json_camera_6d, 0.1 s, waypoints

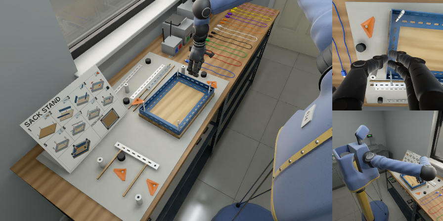R 164 -214 1298, 1 64 77, -57 64 -52, 0, tips 0 -10 176, 15 11 178, -15 10 178. Base. Camera 987, -2 -64 -77
{"arm": {"position": [0.164, -0.214, 1.298], "rotation": [0.822, 0.433, -0.369, -0.569, 0.639, -0.517], "gripper": 0.000, "thumb": [0.000, -0.010, 0.176], "index": [0.015, 0.011, 0.178], "middle": [-0.015, 0.010, 0.178]}, "base": [0.000, 0.000, 0.000]}

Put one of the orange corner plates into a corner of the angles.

{"arm": {"position": [0.164, -0.233, 1.275], "rotation": [0.822, 0.430, -0.374, -0.569, 0.641, -0.515], "gripper": 0.001, "thumb": [0.000, -0.005, 0.174], "index": [0.015, 0.007, 0.176], "middle": [-0.015, 0.007, 0.177]}, "base": [0.000, 0.001, 0.000]}
